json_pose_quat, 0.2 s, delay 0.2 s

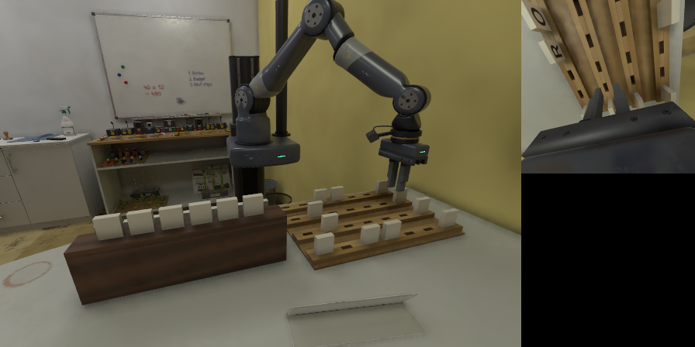R 502 323 112, 0 -1 -100, -100 -9 1, 21. Base. Camera 1018 -149 359, -93 17 -32, 19 98 -3
{"arm": {"position": [0.502, 0.323, 0.112], "rotation": [0.004, 0.737, -0.675, 0.001], "gripper": 0.021}, "base": [0.000, 0.000, 0.000]}

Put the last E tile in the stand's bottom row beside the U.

{"arm": {"position": [0.508, 0.406, 0.097], "rotation": [0.002, 0.738, -0.675, -0.001]}}
